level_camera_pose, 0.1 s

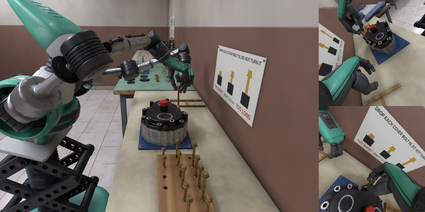R 83 238 793, 5 100 0, 100 -5 3, 7, tips 15 36 125, 24 58 126, 6 58 126, -10 40 66, -21 39 60. L 124 311 993, -1 100 2, -3 -2 100, 30, tips 15 -24 124, 24 -69 125, 6 -69 125, -10 -40 66, -21 -39 60. Base. Camera 429, 0 38 92, 100 -1 0
R521560448505600500600495503007t500500500i500500500m500500500r500500500l500500500 L531578498499600502497498600030t500500500i500500500m500500500r500500500l500500500 B500500500

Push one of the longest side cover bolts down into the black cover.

R521560448505600500600495503005t500501499r499500500
